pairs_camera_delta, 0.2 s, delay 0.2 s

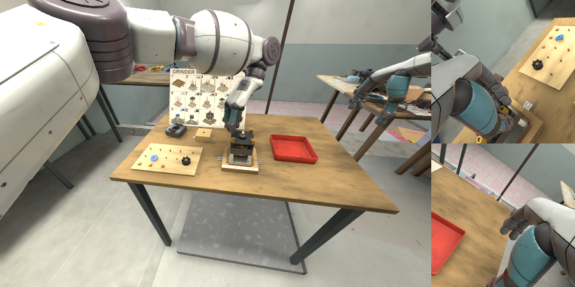R 488 -104 460, 0 79 61, 13 -60 79, 90, tips 22 3 153, 34 113 155, 9 113 154. L 71 -67 540, 0 79 61, 56 -51 66, 16, tips 21 -40 154, 34 -76 155, 9 -76 155. Base. Head 4 38. Camera 420, 0 -79 -61

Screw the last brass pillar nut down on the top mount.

R: position x=+0 y=+0 z=+0 grip=+1 thumb thumb_x=+0 thumb_y=+0 thumb_z=+0 index index_x=+0 index_y=+0 index_z=+0 middle middle_x=+0 middle_y=+0 middle_z=+0 | L: position x=-4 y=+2 z=-1 rotation rx=+0.4 ry=-39.5 rz=-30.6 grip=+1 thumb thumb_x=+0 thumb_y=+0 thumb_z=+0 index index_x=+0 index_y=+0 index_z=+0 middle middle_x=+0 middle_y=+0 middle_z=+0 | base forward=+0 left=+0 turn_left=+0.0
